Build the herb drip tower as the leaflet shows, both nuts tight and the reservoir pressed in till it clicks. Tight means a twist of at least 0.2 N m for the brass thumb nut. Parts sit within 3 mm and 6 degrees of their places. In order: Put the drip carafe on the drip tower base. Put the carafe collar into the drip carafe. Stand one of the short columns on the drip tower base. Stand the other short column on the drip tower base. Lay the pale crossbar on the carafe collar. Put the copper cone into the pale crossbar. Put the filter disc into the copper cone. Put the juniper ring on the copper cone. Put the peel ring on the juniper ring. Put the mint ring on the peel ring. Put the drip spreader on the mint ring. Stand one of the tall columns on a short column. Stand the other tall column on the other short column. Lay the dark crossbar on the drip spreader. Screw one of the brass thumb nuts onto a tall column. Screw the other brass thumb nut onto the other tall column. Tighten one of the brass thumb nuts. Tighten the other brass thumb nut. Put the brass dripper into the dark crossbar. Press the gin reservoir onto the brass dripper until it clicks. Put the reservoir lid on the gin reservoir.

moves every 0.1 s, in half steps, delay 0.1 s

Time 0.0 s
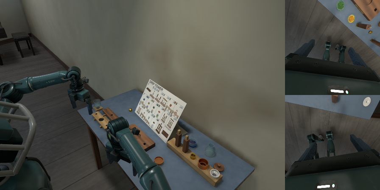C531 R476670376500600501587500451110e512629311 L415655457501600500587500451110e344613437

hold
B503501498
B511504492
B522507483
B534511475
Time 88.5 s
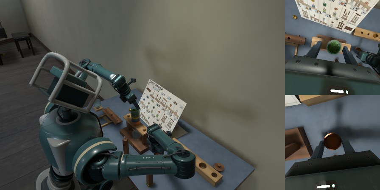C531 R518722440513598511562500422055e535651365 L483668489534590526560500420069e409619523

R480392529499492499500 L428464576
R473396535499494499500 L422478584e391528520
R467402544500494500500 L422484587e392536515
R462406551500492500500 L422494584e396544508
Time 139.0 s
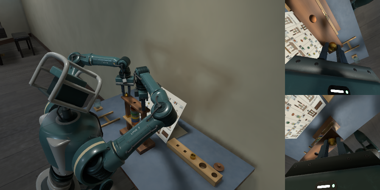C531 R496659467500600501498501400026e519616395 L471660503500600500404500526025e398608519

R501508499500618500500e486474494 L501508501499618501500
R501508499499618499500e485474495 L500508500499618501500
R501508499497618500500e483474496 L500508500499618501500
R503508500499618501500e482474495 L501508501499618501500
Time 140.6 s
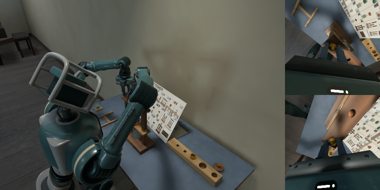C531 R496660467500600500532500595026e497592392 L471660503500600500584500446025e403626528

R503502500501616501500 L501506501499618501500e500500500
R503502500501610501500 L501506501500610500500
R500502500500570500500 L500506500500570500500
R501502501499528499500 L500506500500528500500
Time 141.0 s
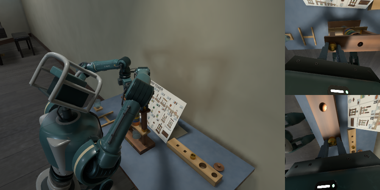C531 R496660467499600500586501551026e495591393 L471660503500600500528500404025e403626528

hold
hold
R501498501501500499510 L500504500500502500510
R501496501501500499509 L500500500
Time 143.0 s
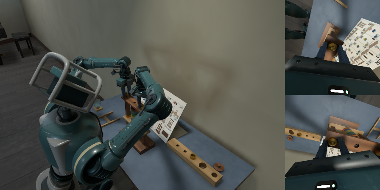C531 R496659467500600500403500523035e515609394 L471660503500600500546500589035e399615523

R499502499500384500500 L499500499500384500500
R499500499500384500500e514522506 L500500500500384500500
R499502501499384501500 L500500500500384500500
R500500500499384501500 L500500500501384501500e495472480
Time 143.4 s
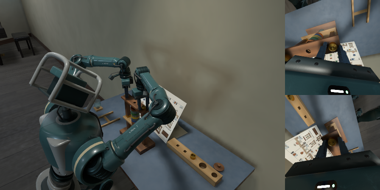C531 R496660467500600500412500452035e517613395 L471660503500600500475500597035e398611521

R500500500500382500500 L500500500500384500500
R500500500500384500500 L500500500501384499500
R499502501500384500500e507520507 L499500501501384499500e497470479
R499502501500384500500 L499500501501384501500
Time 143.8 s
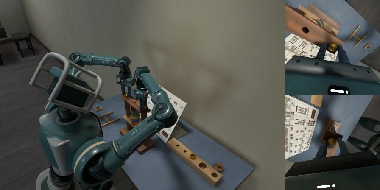C531 R497660467500600500487500401035e520620397 L471660503500600500407500537035e397604516

R499500499500384500500 L500500500500384500500e501486489
R500500500499384499500 L501500499500384500500e500502500
R500500500499384499500e500502503 L500500500500384500500e500500500
R500502500499390501500e499496499 L499500501500390500500
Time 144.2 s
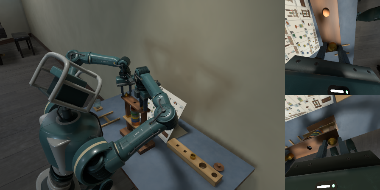C531 R496660467500600500565500424035e521623398 L471660503500600500410500456035e397602515

R500500500499430501500 L500500500500430500500
R500500500500472500500 L500500500500472500500
hold
R500500500500500500479 L500500500500500500478
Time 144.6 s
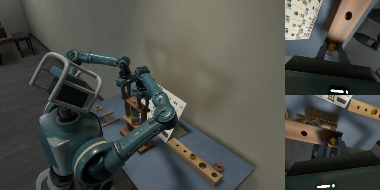C531 R496660467500600500590500457035e521622398 L471660503500600500436500423035e397600513

hold
hold
hold
L500502500
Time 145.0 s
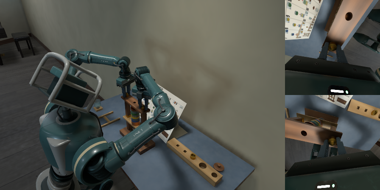C531 R496660467500600500590500457026e521622398 L471660503500600500436500423025e397600513

R500504500 L500506500
R500508500500508500500 L500508500500508500500
R500510500500546500500 L500510500500546500500
R501510501500588500500 L500510500500590500500
R501510501500612500500 L501510501499612501500
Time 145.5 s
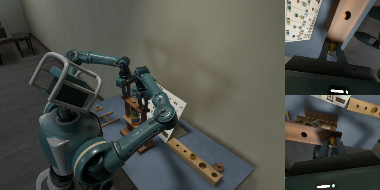C531 R496660467500600500584500446026e521622398 L471660503500600500427500432025e397601514

R501510501500618500500e492478491 L501510501499618501500
R503508500500618500500e491474490 L501510501499618501500
R501508499500618500500e490476492 L499510501499618501500
R501508499499618501500e490478492 L500510503499618501500
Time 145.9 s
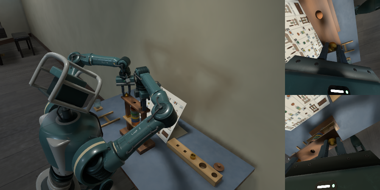C531 R496660467500600501508501400026e519616395 L471660503500600500401500516025e398609520

R501508499499618501500e489476494 L501510501499618501500
R501508499499618501500e486476494 L501510501499618501500
R501508499499618499500e485474495 L500510500499618501500
R501508499499618499500e483474496 L500510500499618501500
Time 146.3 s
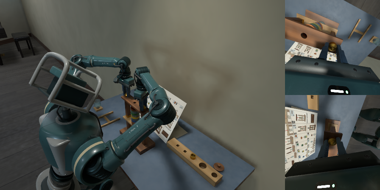C531 R496660467500600501440500420026e517612394 L471660503500600500437500578025e399612522

R501508501499618501500e482474495 L501508501499618501500
R503506500500618500500e480474493 L501508501499618501500
R501506499500618500500 L500508503499618501500
R501506499500618500500 L499508501497618500500e502522511
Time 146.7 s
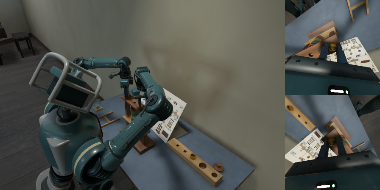C531 R496660467500600500400500491026e513607393 L471660503500600501516499599025e400617525

R501506499500618500500 L500508500499618501500e502518509
R503506500500618500500e469468498 L500508500499618501500e505518509
R503506500500616500500 L500508500499618501500e508522509
R503504500500618500500 L500508500499618501500e508522509
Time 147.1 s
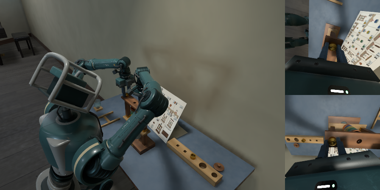C531 R496660467500600501434499575026e506599392 L471660503500600500589500546025e402622527

R500504500500618500500 L500508500499618501500e507520507
R500504500500618500500 L500508500499618501500
R500504500500616500500 L501508501499618501500
R503502500500618500500e473482503 L501508501499618501500
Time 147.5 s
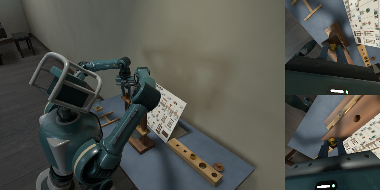C531 R496660467500600500501500600026e501595392 L471660503500600500597500475025e403624528

R503502500500618500500 L500508500499618501500e501506501
R503502500501618501500 L500508500500618500500e497498500
R500502500500608500500 L500508500500610500500e499504501
R501502501501570499500 L501508501500572500500
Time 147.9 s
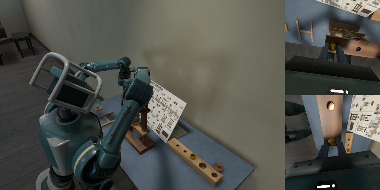C531 R496661467500600500575501566026e494591393 L471660503500600500546500411025e403626528

R501502501501528499500
hold
hold
R501498501500500500510 L500504500500502500510
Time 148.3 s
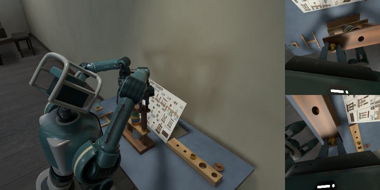C531 R496661467499600500592500539026e491589393 L471660503500600500517500401025e404627528

R501494501 L500502500
L500500500
L499498501500500500500
hold
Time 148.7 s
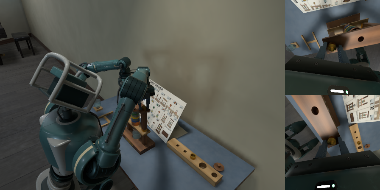C531 R496660467499600500592501539036e491589393 L471661503500600500516500401035e404627528

R500500500499492499500 L500500500500492500500
R500502500499452499500 L500500500500454500500
R500502500500410500500 L500500500500412500500
R500502500500388500500 L501500501500388500500e495480494
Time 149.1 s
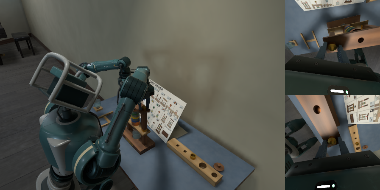C531 R496660467500600500581500559036e494591393 L471660503500600500536500407035e403626528

R500502500500384500500 L500500500500384500500
R499502501500384500500 L500500500500384500500
R500502500499384499500 L500502500500384500500e493480493
R500502500499384499500 L500500500500384500500
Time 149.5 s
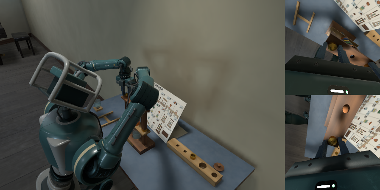C531 R496660467500600500511500599036e503596392 L471660503500600500593500464035e402622527

R497500500499384501500 L499500499500384500500
R500500500499386501500 L500500500500384500500e495480491
R500502500500384500500 L500500500500382500500
R500502500500384500500 L500500500501384499500
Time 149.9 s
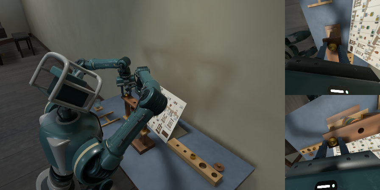C531 R497660467500600500434500575036e510603393 L471660503500600500589500545035e400618525

R499502501500384500500e520526504 L500502500503384500500e495478488
R499502501500384500500 L500500500501384501500
R499500499500384500500 L500498500500384500500
R500500500500384500500 L500500500500384500500e494476487
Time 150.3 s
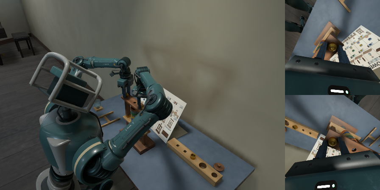C531 R496660467500600500400500502036e515609394 L471660503499600500526500596035e399614523

R500502500500384500500 L500500500501384499500
R499502499499384499500 L500500500501384499500
R499500501499384499500e511522509 L500500500501384499500e495476483
R499500501499384501500 L500500500500384500500
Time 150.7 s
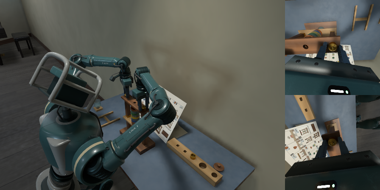C531 R497660467500600500424500435036e518613395 L471660503500600500455500590035e398610521

R500500500499384501500 L500500500500384500500
R500502500499384501500 L500500500500384500500e495472477
R500502500500384500500 L499500501500384500500
R499500499500384500500e507518507 L500498500501382499500e498484486
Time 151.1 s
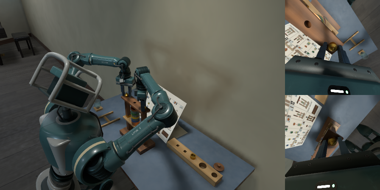C531 R497660467500600500508500400036e520620397 L471661503500600500401500517035e397603516

R500500500500384500500 L500500500501384501500e500494494
R499500501500384500500 L500502500500384500500e501498499
R500502500500390500500e500500503 L500500500500392500500
R500500500499430499500 L500500500500430500500
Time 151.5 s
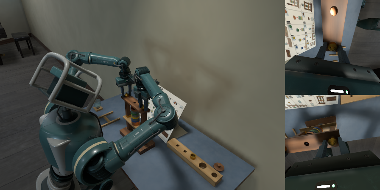C531 R497660467500600500572500431036e521623398 L471661503500600500415500447035e397602515

R500498500499472499500 L500500500500472500500
hold
R500502500500500500478 L500500500500500500479
hold
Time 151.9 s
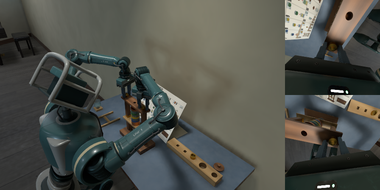C531 R496660467500600500590500457036e521622398 L471661503500600500436500423035e397601513

R500500500
hold
hold
R500504500 L500504500
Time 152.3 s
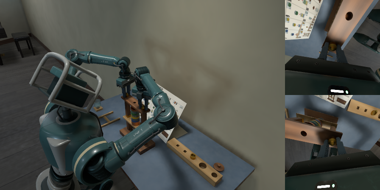C531 R496660467500600500590500457025e521622398 L471660503500600500436500423025e397601513

R500508500500508500500 L500508500500508500500
R500508500501546501500e497490494 L500508500500546500500
R501508501501588501500e495482491 L501508501500590500500
R501508501500612500500e493480493 L501508501499612501500
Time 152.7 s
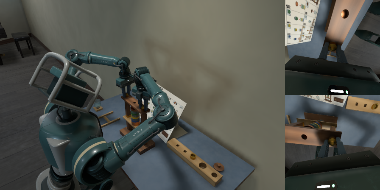C531 R496660467500600500579500439025e521621397 L471660503500600500421500438025e397601514

R501508501500618500500e492480494 L501508501499618501500
R500508500500618500500e490478492 L500508500499618501500
R501508499500618500500e489476491 L499508501499618501500
R501508499500618500500e488474492 L500508503499618501500
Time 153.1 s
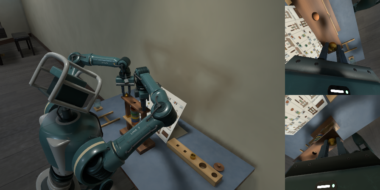C531 R496660467500600500509500400025e519616396 L471661503500600500401500516025e398607519

R503506500500618500500 L501508501499618501500
R503506500500618500500 L500508500500618500500
R503506500500618500500 L500508500500618500500
R501506499500618500500e482472495 L500508500499618501500
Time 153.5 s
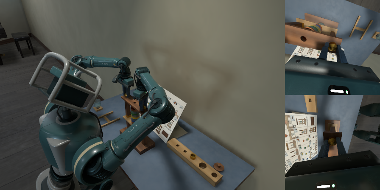C531 R496660467500600500432500427025e516611394 L471661503500600501446500584025e399613522

R501506499500618500500 L501508501499618501500
R501506499500618500500 L500508503499618501500e504520510
R503506500500618500500 L499508501499618501500e502518509
R503504500500618500500 L500508500499618501500e505520509
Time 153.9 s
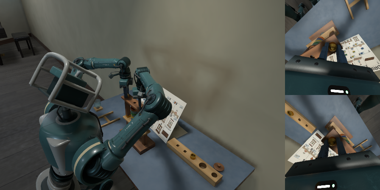C531 R496660467500600500401500512025e511604393 L471661503500600500536500593025e400618525

R501504499500618500500e468466497 L500508500499618501500e507524510
R501504499500618500500 L501508501499618501500e507522510
R501504499499618499500 L500508500499618501500
R503504500500618500500 L500506500499618501500
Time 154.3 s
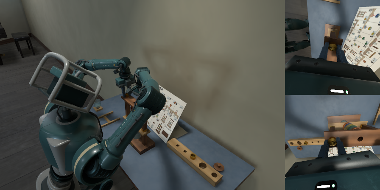C531 R496661467500600500442500582025e505598392 L471661503500600500593500536025e402622527

R503502500500616500500 L500506500499618501500
R501502499500616500500 L500506500499618501500e505518506
R501502499500616500500e470480503 L500506500500618500500
R501502499500618500500e484490501 L500506500501618501500
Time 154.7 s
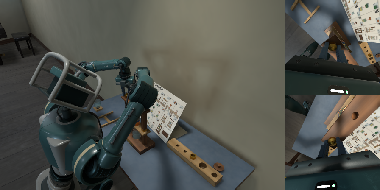C531 R496661467500600500522500598025e498593393 L471661503501600500590499455025e403626528

R503502500500618500500e487492501 L503506500500618503500e504508502
R503502500500618500500 L500506500500620503500e503502500
R501500501501612501500 L499506499499614501500
R500500503503574500500 L499506499499576501500
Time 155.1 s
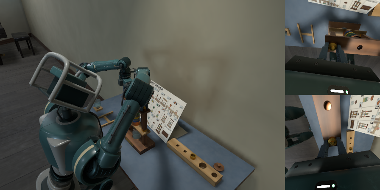C531 R496661467499600499586501551026e493590393 L471661503500600500529500404026e404627529

hold
L501506499500508500500
hold
R501498501500500500510 L501504499500504500510
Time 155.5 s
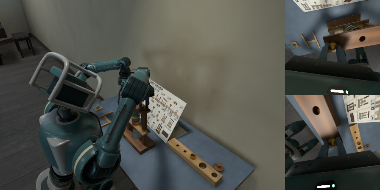C531 R496661467499600500592501540026e492589393 L471661504500600500518500402025e404628529

R501496501500500500505 L501502499500504500506
R500494500500500500509 L500498500500502500504
R499494499 L499496499
R500498500501492499500 L500498500500494500500
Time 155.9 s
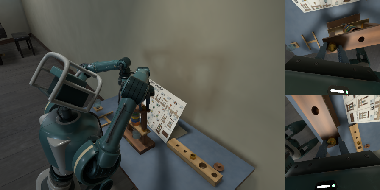C531 R496660467499600500592501540035e492589393 L471661503500600500516500401034e404628529

R500500500500454500500 L500500500500454500500e494488497
R500502500499412499500 L500500500500412500500
R500502500499390499500 L500498500500390500500
R500502500499386499500 L500500500500386500500e492482494
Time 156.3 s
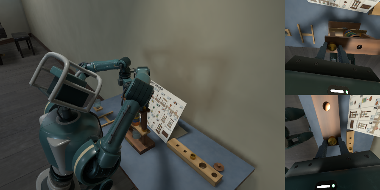C531 R496660467500600500560500580035e498592392 L471661503500600500563500422034e403625528

R500502500499384501500 L500500500500384500500
R500502500499384501500 L500500500501384499500
R500502500500384500500 L500500500501384499500e493480493
R499502501500384500500 L500500500500384500500
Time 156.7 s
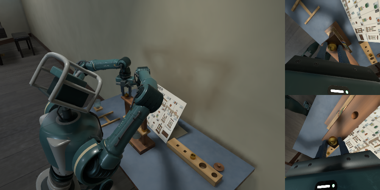C531 R497660467500600500491500600035e504597392 L471661503500600500599500484034e402622527

R497500500500386500500e527526503 L500500500500384500500
R499502501500394500500 L500502500500392500500
R500500500500430500500 L500500500500430500500
hold
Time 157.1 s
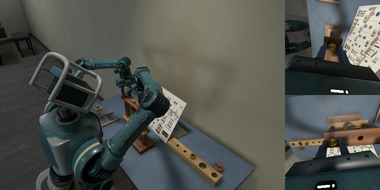C531 R496660467500600500422500563035e511604393 L471661503500600500580501560034e401618525

R500500500 L500500500
R500502500500500500479 L500500500501500499479
L500500500
L500500500500500500500
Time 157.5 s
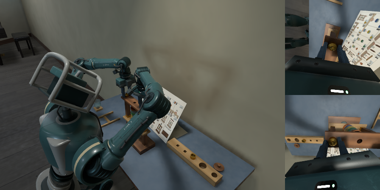C531 R496660467500600500421500561026e511604393 L471661503500600500578500562027e401618525

hold
hold
R499504499 L500504500
R499506499500508500500 L500508500500508500500
R501506499500546500500 L500508500499546501500e500506503
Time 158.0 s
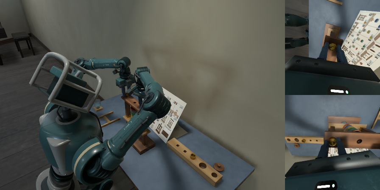C531 R496660467500600500421500562026e511604393 L471661503500600500579499561026e401618525

R503506500500590500500 L500508500499590501500e503512506
R503506500500614500500 L500508500499614501500e507518507
R503504500500620500500 L500506500499618501500e505522509
R503502500500620500500e462468500 L500506500500620500500
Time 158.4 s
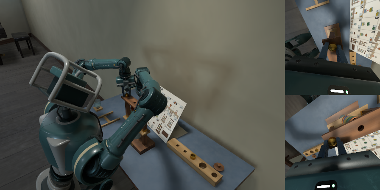C531 R496661467500600500470500595026e508600392 L471661503500600500600500506026e401620526

R501502501500620500500 L500504500500620500500
R500500500501618501500 L499504499499620501500
R501500501501618501500 L500504500499620501500e508518506
R501500501500618500500 L500502500500620500500
